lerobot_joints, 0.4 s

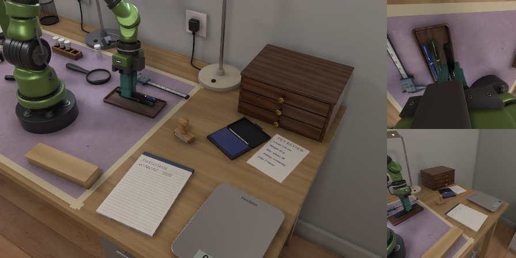R joints -39 15 -53 137 -9 48 24, 231 -78 61, -17 -13 -98, -79 -58 21, 17. Camera -4 -932 683, 35 66 -67, 88 -47 0
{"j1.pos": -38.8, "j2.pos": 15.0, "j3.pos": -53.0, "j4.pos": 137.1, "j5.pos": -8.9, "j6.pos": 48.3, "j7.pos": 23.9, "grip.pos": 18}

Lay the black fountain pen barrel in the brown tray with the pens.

{"j1.pos": -38.6, "j2.pos": 16.5, "j3.pos": -51.9, "j4.pos": 137.6, "j5.pos": -6.4, "j6.pos": 46.9, "j7.pos": 25.0, "grip.pos": 1}
